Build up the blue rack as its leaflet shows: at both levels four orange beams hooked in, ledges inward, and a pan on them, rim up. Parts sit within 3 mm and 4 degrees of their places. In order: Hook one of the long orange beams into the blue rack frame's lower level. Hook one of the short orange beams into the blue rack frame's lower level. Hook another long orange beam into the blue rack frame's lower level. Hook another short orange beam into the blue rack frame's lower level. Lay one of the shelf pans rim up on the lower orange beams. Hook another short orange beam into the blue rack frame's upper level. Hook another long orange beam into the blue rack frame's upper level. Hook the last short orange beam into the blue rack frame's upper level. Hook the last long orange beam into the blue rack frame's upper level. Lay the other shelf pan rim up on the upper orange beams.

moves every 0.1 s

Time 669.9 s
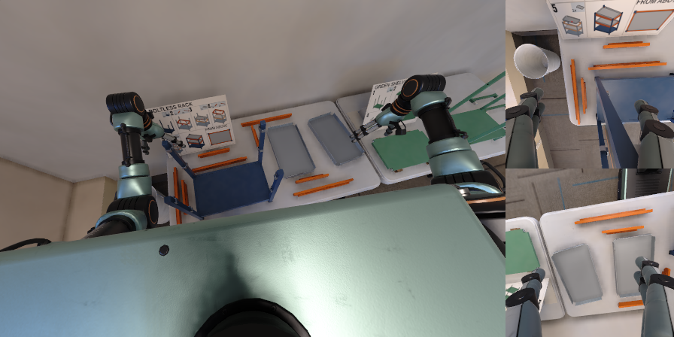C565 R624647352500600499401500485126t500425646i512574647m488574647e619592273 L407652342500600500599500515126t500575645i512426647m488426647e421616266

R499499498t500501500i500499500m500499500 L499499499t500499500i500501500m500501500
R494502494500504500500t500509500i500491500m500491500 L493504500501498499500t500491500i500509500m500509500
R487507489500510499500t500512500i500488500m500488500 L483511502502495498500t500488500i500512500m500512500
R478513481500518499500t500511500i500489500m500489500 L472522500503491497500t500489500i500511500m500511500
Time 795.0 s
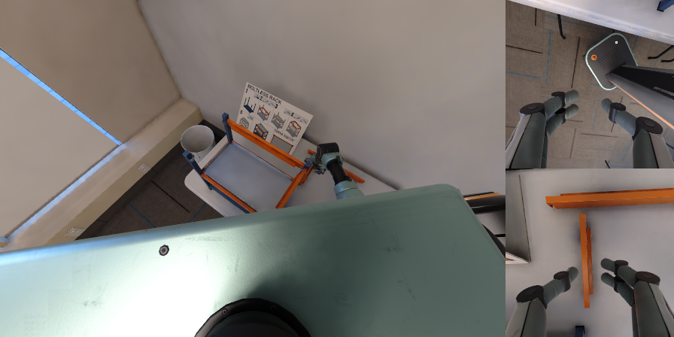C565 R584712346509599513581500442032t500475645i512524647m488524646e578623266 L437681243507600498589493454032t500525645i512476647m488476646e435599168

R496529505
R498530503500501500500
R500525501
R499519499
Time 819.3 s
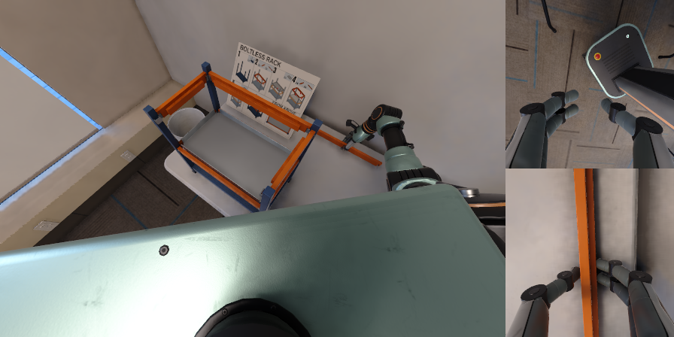C565 R615679362487599509559500581020t500479645i512516647m488517646e602604282 L437681242507600498589493454032t500525645i512476647m488476646e435599168

hold
Ri500501500m500496501
R499499498
R499497498m500501500
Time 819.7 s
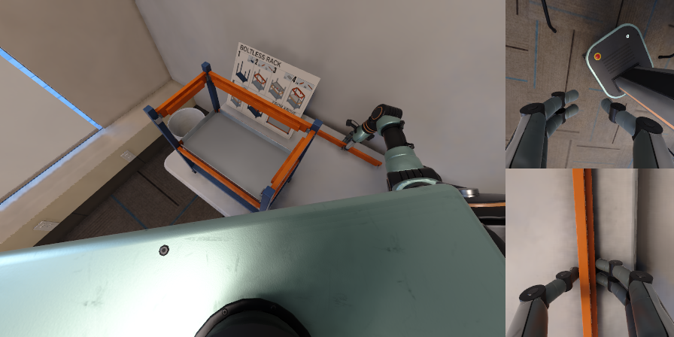C565 R615679362487599509559500581021t500478645i512517647m488515647e603604282 L437681242507600498589493454032t500525645i512476647m488476646e435599168

R499493499t500510497i500493497m500494497
R499487499t500519493i500486494m500487494
R500481499t500521491i500485493m500485493
R499476499t500515494i500489496m500488495
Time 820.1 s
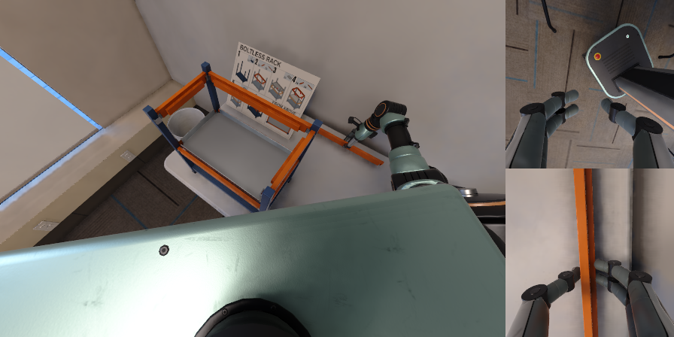C565 R615673362487599509559500581015t500482644i512514645m488514646e604604280 L437680242507600498589493454032t500525645i512476647m488476646e435599168

R497468498t500517493i500487495m500486494
R494462496t500519492i500485494m500484494
R488453492500499500500t500521490i500483493m500482493
R482446488t500522489i500482492m500481492
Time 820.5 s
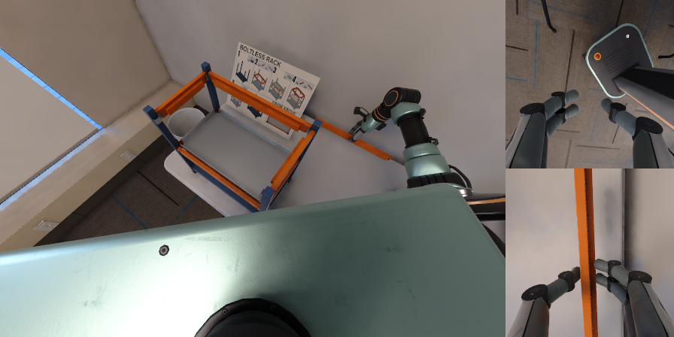C565 R611656360488599509559500581015t500482644i512514645m488514646e611600276 L437680242507600498589493454032t500525645i512476647m488476646e435599167

R478443484500499500500i500482493
R476444482
R475446482499498501500
R474447482
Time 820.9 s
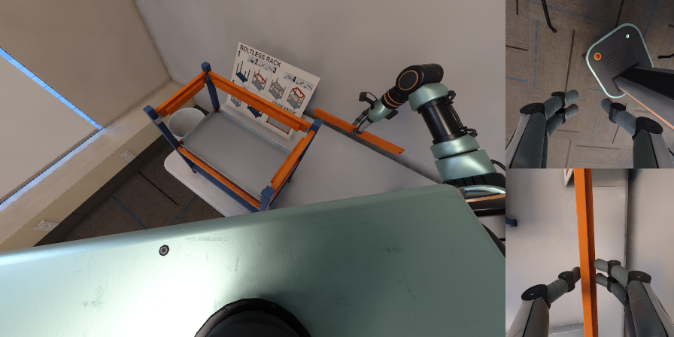C565 R601632353488599509557500582015t500482644i512514646m488514646e622590271 L437681242507600498589493454032t500525645i512476647m488476646e435599168

R474449481500499500500
R476454482500499500500
R482465486
R487476491500499501500
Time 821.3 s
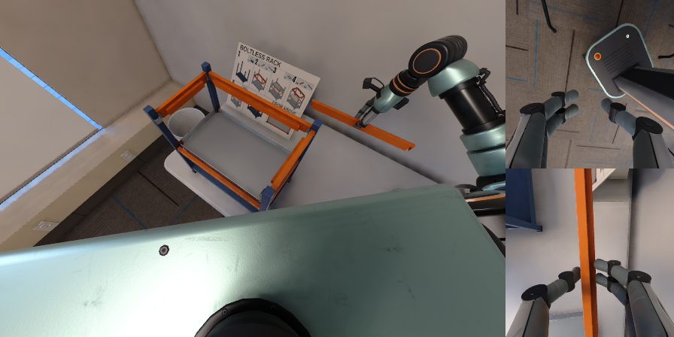C565 R593615346488599509556499583015t500482644i512514646m488514646e629578270 L437681242507600498589493454032t500525645i512476647m488476646e435599168

R493487495
hold
hold
hold
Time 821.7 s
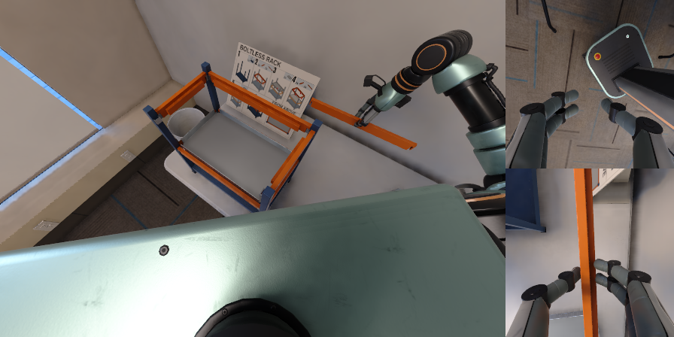C565 R591614345488599509555500583015t500482644i512514646m488514646e629575270 L437680242507600498589493454032t500525645i512476647m488476646e435599168

hold
R499495499 L499497499
R499490499e499494501 L499492499e500492500
R499485499e499487501 L500486499e501485501
R500480499e499482500 L500481499e501481501
